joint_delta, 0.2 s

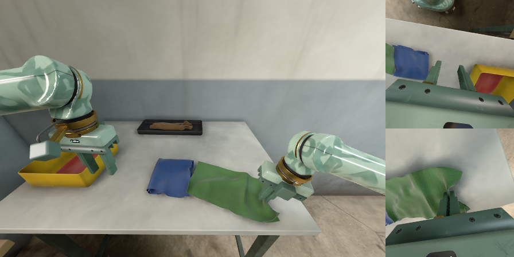R joints 83 61 -65 127 119 -108 -59, 453 -222 854, 9 19 -98, -38 -90 -21, 3. L joints 134 54 -100 118 149 -115 97, 454 232 981, 0 0 -100, 9 100 0, 41. Torso joints 189. Base. Head 0 32. Camera 225 0 1243, 85 0 -52, 0 -100 0

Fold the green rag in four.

R499498499499497501500497 L500500500499500500499500 B500500500 E499500
